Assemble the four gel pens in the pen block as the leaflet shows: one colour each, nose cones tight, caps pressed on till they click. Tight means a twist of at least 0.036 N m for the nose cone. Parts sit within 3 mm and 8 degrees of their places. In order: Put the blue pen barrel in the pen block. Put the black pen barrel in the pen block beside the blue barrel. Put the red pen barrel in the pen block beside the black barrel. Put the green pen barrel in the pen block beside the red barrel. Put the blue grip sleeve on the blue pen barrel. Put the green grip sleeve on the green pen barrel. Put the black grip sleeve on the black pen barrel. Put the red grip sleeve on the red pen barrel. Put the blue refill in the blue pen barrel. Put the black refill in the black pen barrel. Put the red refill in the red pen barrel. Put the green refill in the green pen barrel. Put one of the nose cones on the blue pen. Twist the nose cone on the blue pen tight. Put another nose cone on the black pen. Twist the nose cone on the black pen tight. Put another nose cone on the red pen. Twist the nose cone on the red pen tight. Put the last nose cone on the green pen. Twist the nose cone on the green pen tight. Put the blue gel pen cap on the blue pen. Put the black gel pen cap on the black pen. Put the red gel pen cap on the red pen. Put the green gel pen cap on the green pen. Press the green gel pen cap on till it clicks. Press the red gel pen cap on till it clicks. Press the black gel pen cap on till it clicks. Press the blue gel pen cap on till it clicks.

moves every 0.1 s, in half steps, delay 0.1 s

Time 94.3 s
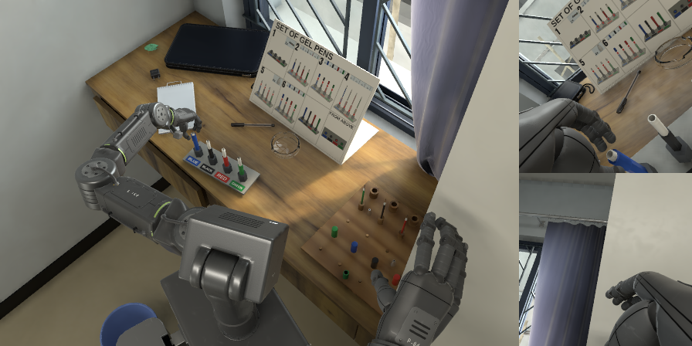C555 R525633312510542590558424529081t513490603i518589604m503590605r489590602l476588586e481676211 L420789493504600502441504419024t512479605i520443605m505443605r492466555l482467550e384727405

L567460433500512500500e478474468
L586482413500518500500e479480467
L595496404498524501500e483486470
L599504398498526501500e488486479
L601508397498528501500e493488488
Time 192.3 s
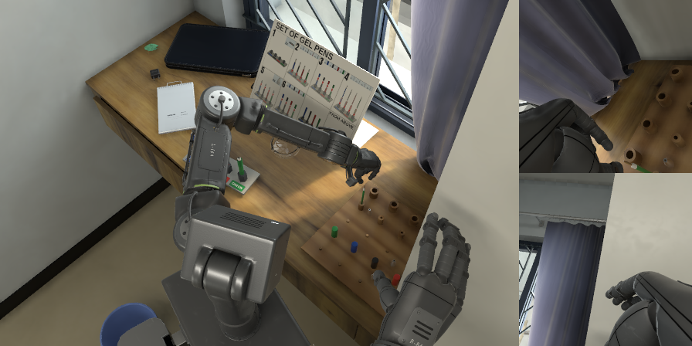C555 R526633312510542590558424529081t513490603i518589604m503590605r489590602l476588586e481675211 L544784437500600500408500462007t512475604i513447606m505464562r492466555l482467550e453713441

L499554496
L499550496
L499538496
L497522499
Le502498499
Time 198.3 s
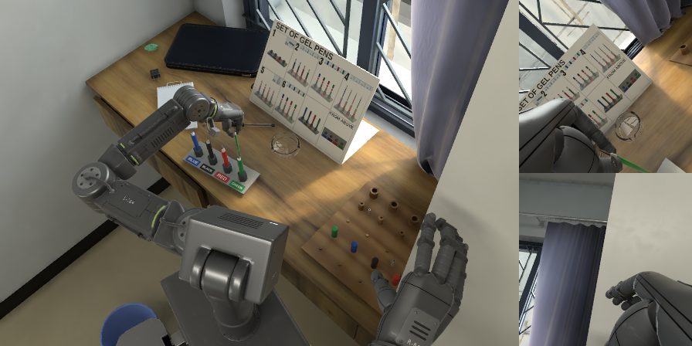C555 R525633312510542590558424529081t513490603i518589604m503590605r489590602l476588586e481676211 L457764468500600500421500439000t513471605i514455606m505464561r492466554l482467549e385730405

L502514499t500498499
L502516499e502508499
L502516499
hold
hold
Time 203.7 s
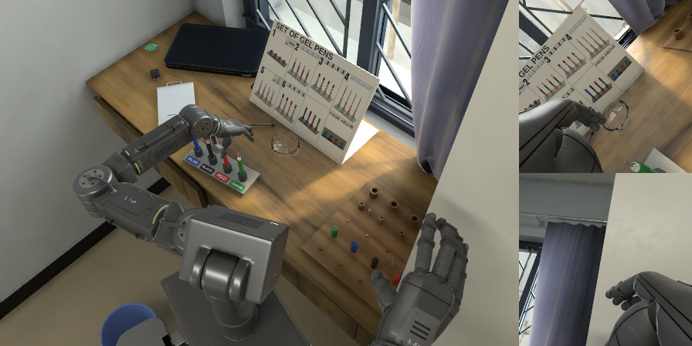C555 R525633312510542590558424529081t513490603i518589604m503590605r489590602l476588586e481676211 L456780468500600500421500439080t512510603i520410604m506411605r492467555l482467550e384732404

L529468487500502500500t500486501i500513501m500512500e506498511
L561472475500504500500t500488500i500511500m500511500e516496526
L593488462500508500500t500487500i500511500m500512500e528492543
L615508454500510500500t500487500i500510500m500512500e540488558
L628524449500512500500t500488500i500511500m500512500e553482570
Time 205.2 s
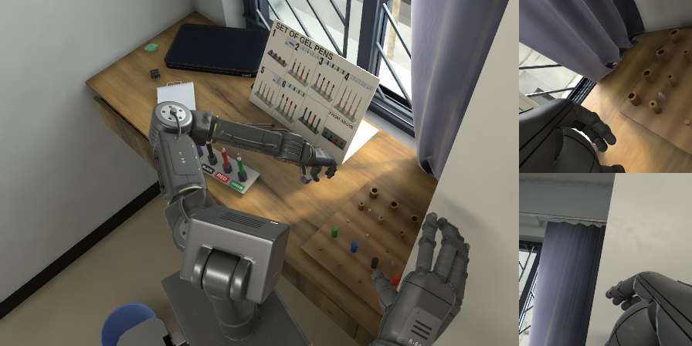C555 R526633312510542590558424529081t513490603i518589604m503590605r489590602l476588586e480676211 L519790444499600500410499457022t513478604i519444605m505443606r492466555l482467550e428718438

L629544446501514497500i500499500
L617552453501514497500
L596562461
L566564472500506500500e587532487
L537556484e558526490
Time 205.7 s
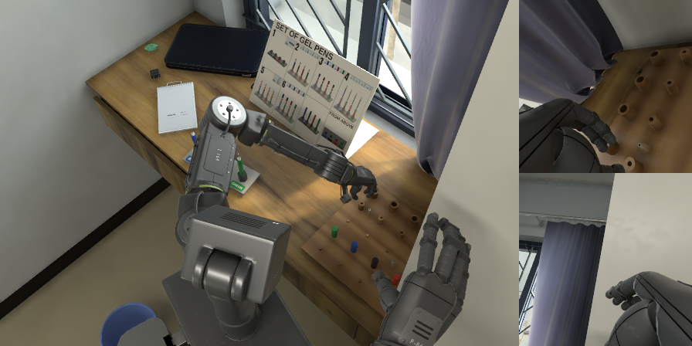C555 R526633312510542590558424529081t513490603i518589604m503590605r489590602l476588586e480676211 L544800434500600500406500466021t513478605i519443605m505444606r492466556l483467550e457721441

L514540493
L502522499
hold
hold
hold
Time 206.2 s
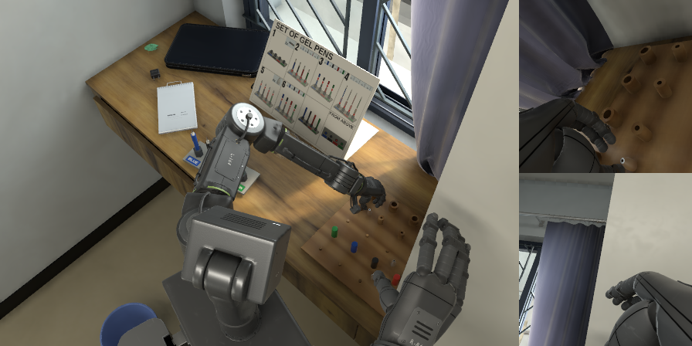C555 R526633312510542590558424529081t513490603i518589604m503590605r489590602l476588586e480676211 L549809432499600500405499467021t513478605i519443605m505444606r492466556l483467550e465725439

hold
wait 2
L495498498
hold
L496498499
hold
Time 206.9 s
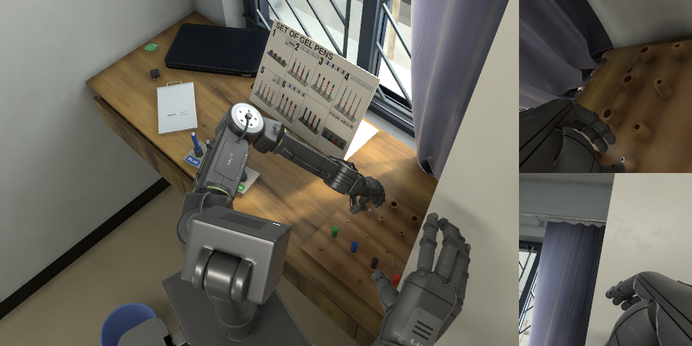C555 R526633312510542590558424529081t513490603i518589604m503590605r489590602l476588586e481676211 L549809432499600500405499467021t513478605i519443605m505444606r492466556l483467550e464725439

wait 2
L499510496
L499522496
L501536496501500497500
L499542496
L499540498
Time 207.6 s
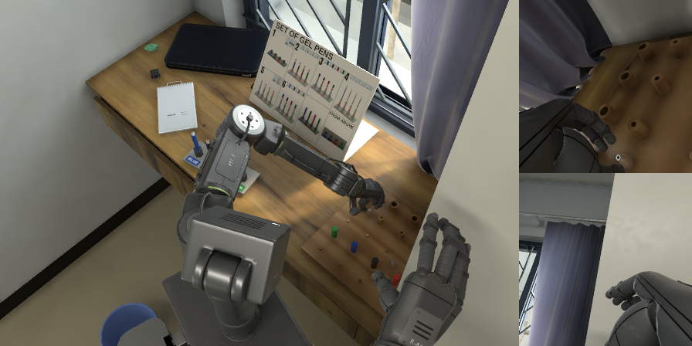C555 R526633312510542590558424529081t513490603i518589604m503590605r489590602l476588586e481676211 L549813432500600500405500467021t513478605i519443605m505444606r492466556l483467550e465728439

L499530498
L499516498
L497506499
hold
Lt500497500i500503500m500503500
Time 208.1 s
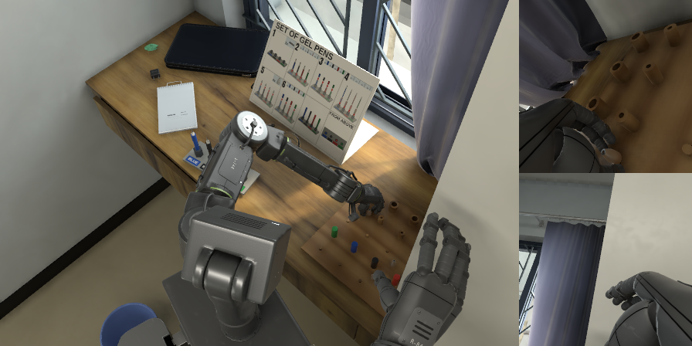C555 R526633312510542590558424529081t513490603i518589604m503590605r489590602l476588586e481676211 L549818432500600500405500467021t513478605i519443605m505444606r492466556l483467550e466731438

Lt500495500i500505500m500506500
Lt500495500i500506500
Lt500495500i500506500m500506500
Lt500495500i500506500m500506500
Lt500495500i500506500m500506500
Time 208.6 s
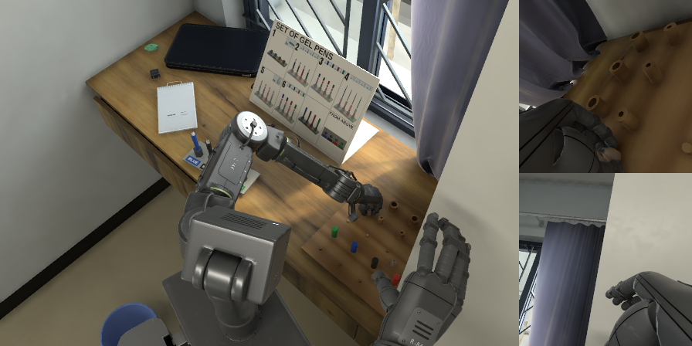C555 R526633312510542590558424529081t513490603i518589604m503590605r489590602l476588586e481676211 L549818432500600500405501467009t513472605i520450606m505451606r492466556l483467550e466731438

Lt500498499i500501499m500501499
Lr500500499l500500499
hold
Lm500501499
hold
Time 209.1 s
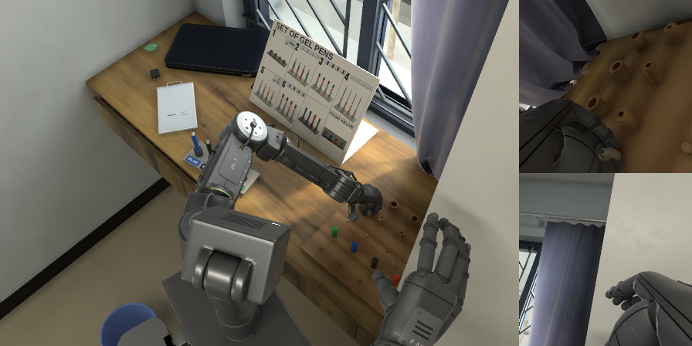C555 R526633312510542590558424529081t513490603i518589604m503590605r489590602l476588586e481676211 L549818432500600500405501467008t513472604i520451605m506451606r492466555l482467549e466731438

hold
L499482498
L496464499
L479442508500496500500e470462511
L459428517500488500500e450454514
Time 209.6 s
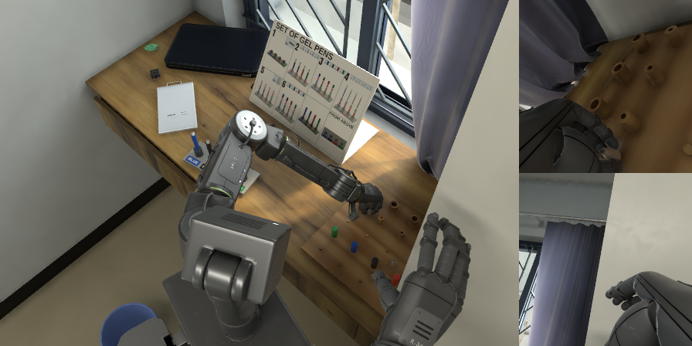C555 R526633312510542590558424529081t513490603i518589604m503590605r489590602l476588586e480676211 L549814432500600500406501467008t513472604i520451605m506452605r492466555l482467549e464729439

L429430532500474500500
L403438544500460500500
L385448553498446501500
L378454557500438500500
L374460559500432500500
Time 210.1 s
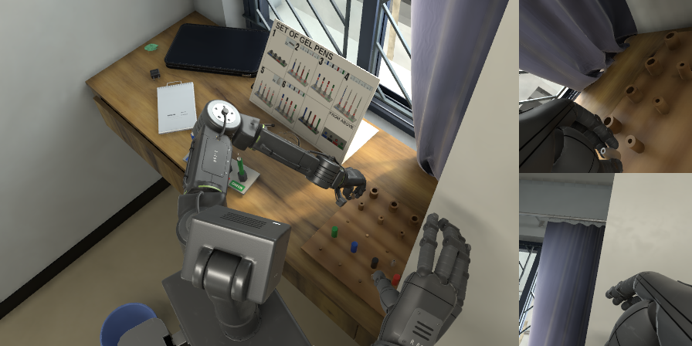C555 R526633312510542590558424529081t513490603i518589604m503590605r489590602l476588586e481676211 L534802439501600500414501449008t513472604i520451605m506451605r492466555l482467549e449723441

L374462559500430500500
L374464559500430500500
L374464559499430503500
L374464559499430503500
L374462559499430503500
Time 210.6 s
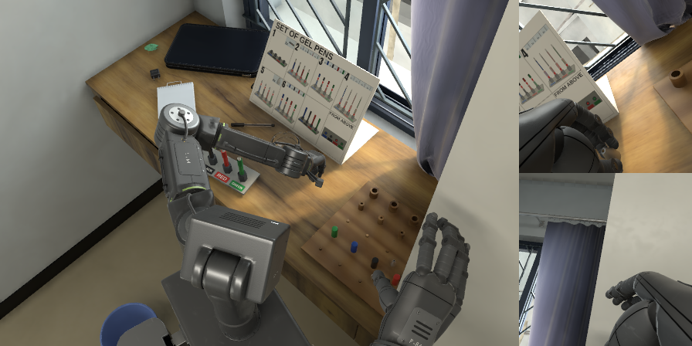C555 R525633312510542590558424529081t513490603i518589604m503590605r489590602l476588586e481676211 L506794453501600500452500412008t513472604i520451605m506451605r492466555l482467549e422721436

L374462559501432502500
L375462560501432502500
L375462560501430502500e429502458
L375462560500430500500
L374464559500430500500e445496465
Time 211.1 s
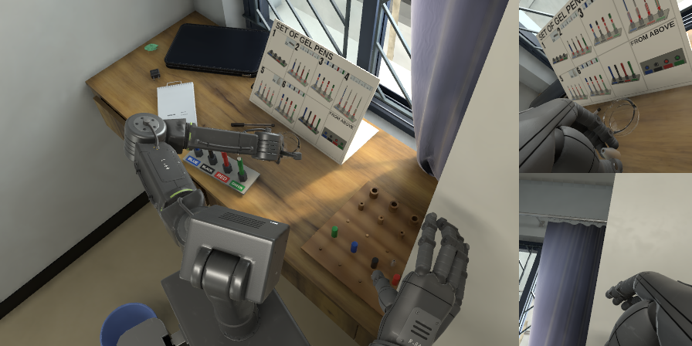C555 R525633312510542590558424529081t513490603i518589604m503590605r489590602l476588586e481676211 L480786465501600500500500400008t513472604i520451605m506451605r492466555l482467549e406721428

Re502500499 L374464559501430502500e460470472
Re504500499 L374462559501430502500e473444478
L375462560501430502500e483430483
L375460560501430502500e491430486
L377460560501430502500e498438490
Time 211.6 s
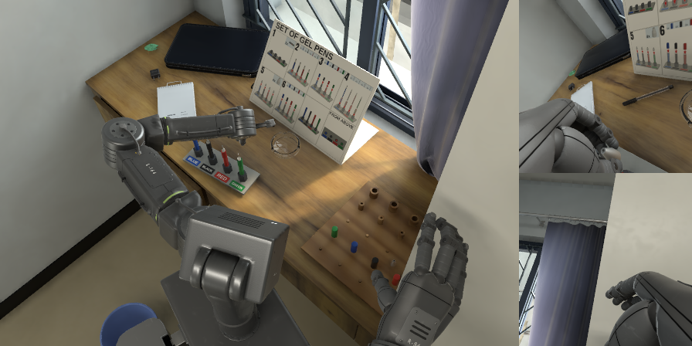C555 R525633312510542590558424529081t513490603i518589604m503590605r489590602l476588586e481676211 L454779478501600500548499412008t513472604i520451605m506451605r492466555l482467549e400711423

L377462560501430502500e504446494
L379466559501434502500e510452498
L388480554501442502500e516458503
L400498547501454502500e520470508
L424526536501468502500e524484514
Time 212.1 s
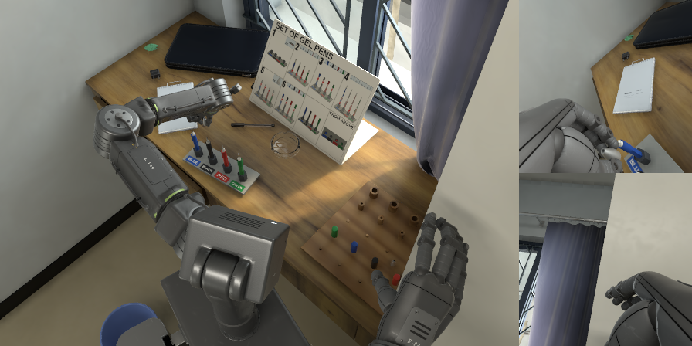C555 R525633312510542590558424529081t513490603i518589604m503590605r489590602l476588586e481676211 L428772490501600499583499444008t513472604i520451605m506451605r492466555l482467549e402701423

L448548526503480501500e528494519
L473556512e527500520
L489548504e521504516
L496528499
L499512498500500500500
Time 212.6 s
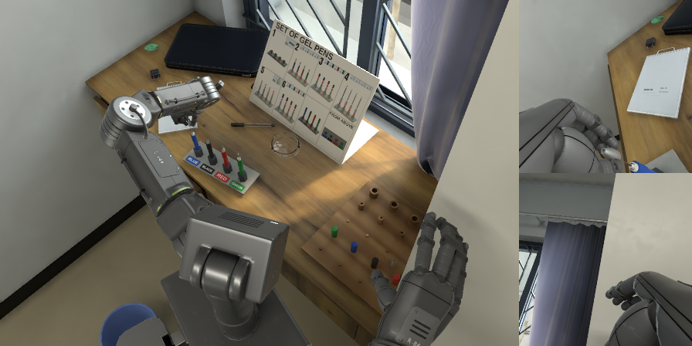C555 R525633313510542590558424529081t513490603i518589604m503590605r489590602l476588586e481676211 L420781495501600500589500454008t513472604i520451605m506451605r492466555l482467549e406700426

hold
hold
hold
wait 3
L503498497
L503498497
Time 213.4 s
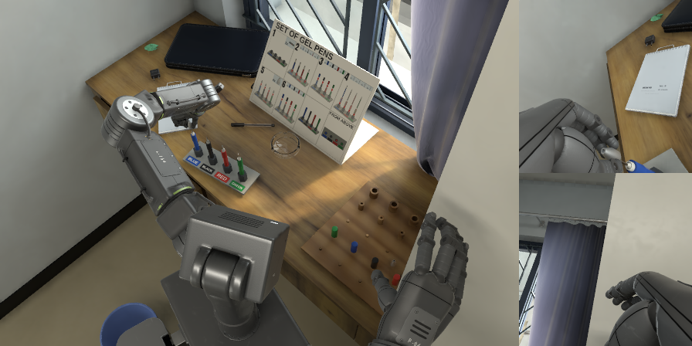C555 R525633312510542590558424529081t513490603i518589604m503590605r489590602l476588586e481676211 L419783495501600500589500454008t513472604i520451605m506451605r492466555l482467549e407701427

hold
hold
hold
L503512497
L502524495
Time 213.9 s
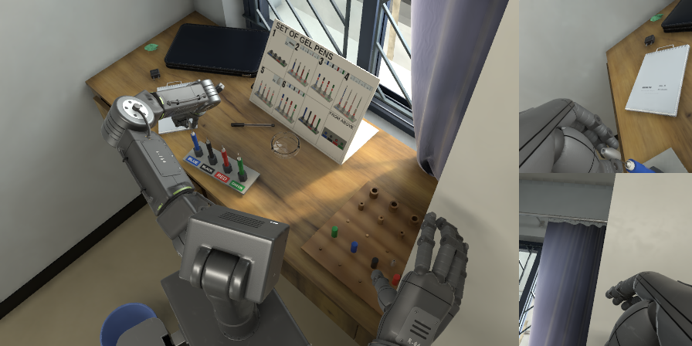C555 R525633312510542590558424529081t513490603i518589604m503590605r489590602l476588586e481676211 L420783495501600500589499454008t513472604i520451605m506451605r492466555l482467549e407701427

L502532495501500502500
L501532497
L501528497
L501524497
hold
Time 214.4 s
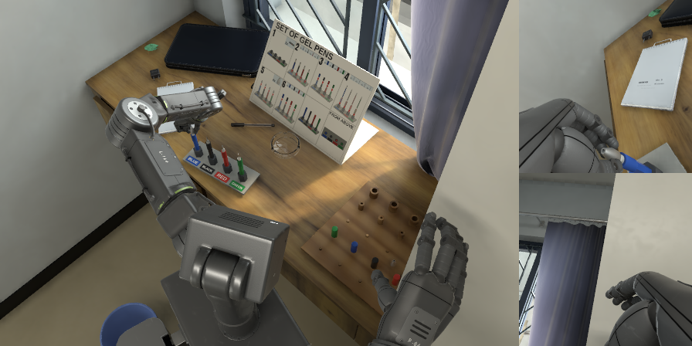C555 R525633313510542590558424529081t513490603i518589604m503590605r489590602l476588586e481676211 L420789494500600500589500454008t513472604i520451605m506451605r492466555l482467549e408704428

hold
L501500497
hold
hold
hold
L501500497500524500500t501497499i500502500r500500499
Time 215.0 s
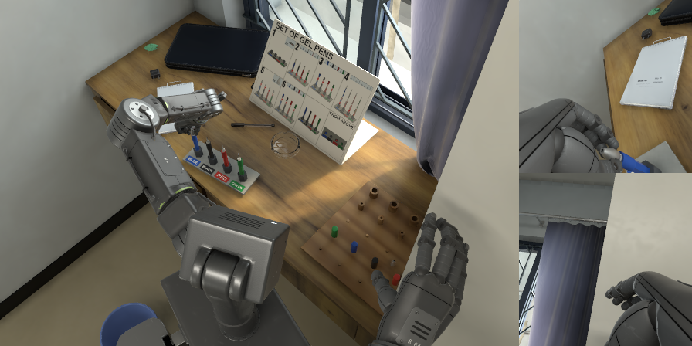C555 R525633312510542590558424529081t513490603i518589604m503590605r489590602l476588586e481676211 L420790494500600500589500454008t513472604i520451605m506452605r492466555l482467549e408705429

L501500497500550500500t501496499r500500498l500500499
L499498498500586500500m500502500l500500498
L499498498500610500500t500496499r500499498
L499498498500626500500
L501498496500632500500
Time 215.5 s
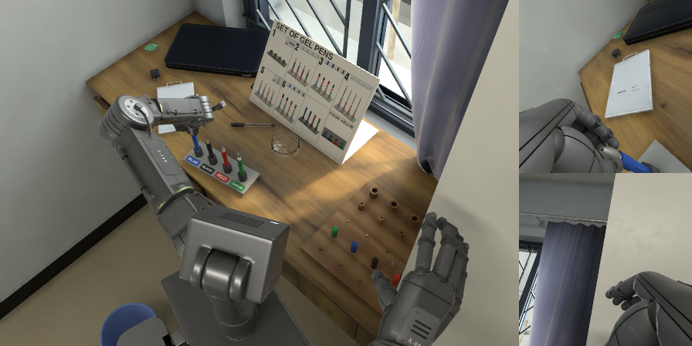C555 R525633312510542590558424529081t513490603i518589604m503590605r489590602l476588586e481676211 L420791495500600500557501418007t514471604i520451606m506452606r492466552l482467547e405696424

L501498496500634500500
L501498496500634500500
L501498497500634500500
L502498499500634500500
L502498499500634500500
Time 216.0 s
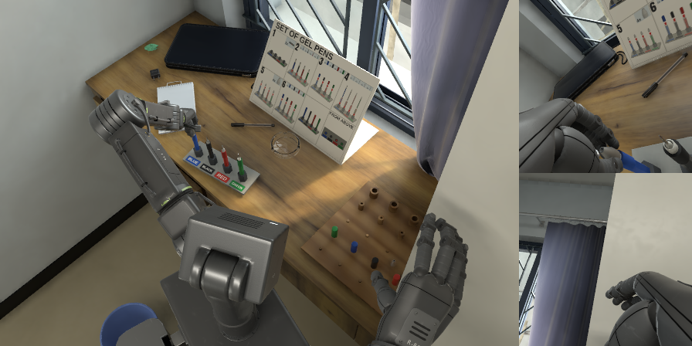C555 R525633312510542590558424529081t513490603i518589604m503590605r489590602l476588586e481676211 L420791494499600501465501406007t514471604i520451606m506452606r492465552l482467547e408692424

L501498497497634499500
L501498497498634501500
L499500496498624501500t500497499m500501499
L498500494498576501500t500499500i500501500m500501500
L498500494499516498500t500501500i500499500m500499500
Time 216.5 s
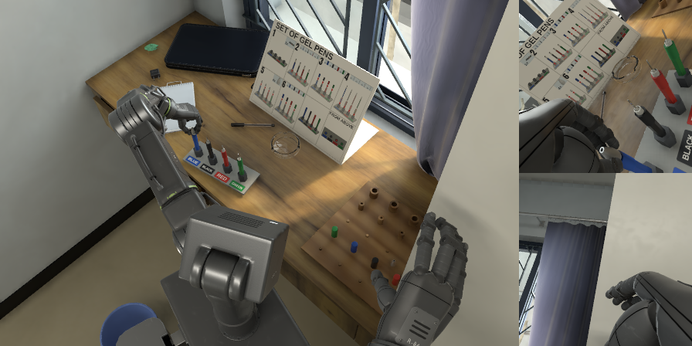C555 R525633312510542590558424529081t513490603i518589604m503590605r489590602l476588586e481676211 L420790495500600501406500467007t514471604i520451606m506452606r492465552l482467547e411705430

L502498495499452498500t500501500i500498500m500498500
L502496495500406500500t500502500i500498500m500497500
L501496496500378500500t500503500i500497500m500497500
L498498494500366500500t500505500i500494500m500494500r500500501
L498498494500364500500t500503500i500495500r500500502l500500501
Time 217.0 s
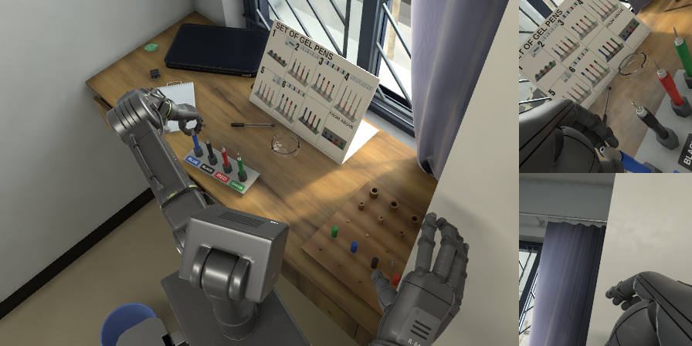C555 R525633312510542590558424529081t513490603i518589604m503590605r489590602l476588586e481676211 L420790495500600501425501434013t513475604i520448606m506449606r492465552l482467547e410696427

L498500494498366501500t499501500
L500500494498366501500t499500500r500500502l500500501
L502500493498366501500l500500501e461524480
L502498495500366500500i500501500l500500502
L502496499501366502500t500497500i500504500m500504500r500501501
